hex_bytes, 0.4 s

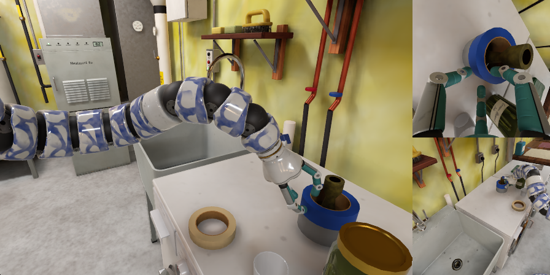R 227 351 443, 58 82 1, 44 -30 -85, 40, tips 0 -28 147, 24 14 146, -24 14 147. Camera 465, 0 40 92, 100 1 0

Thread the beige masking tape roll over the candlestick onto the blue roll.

6896C05037B17628EBB7A800800800800800800800800800
